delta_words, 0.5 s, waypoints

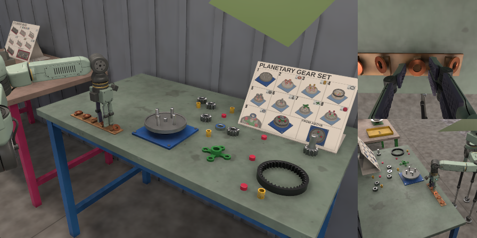R -313 566 1149, -1 100 0, 80 1 -60, 42. Base. Camera 600, 0 44 90, 100 -1 0

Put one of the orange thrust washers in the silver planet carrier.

R down 1 tipaway 0 close 20
